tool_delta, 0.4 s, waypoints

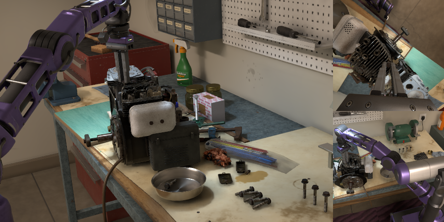R -162 407 1529, 1 100 5, -83 -2 56, 12. Camera 663, -2 32 95, 100 7 0

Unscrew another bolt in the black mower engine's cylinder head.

R499500500500500391488
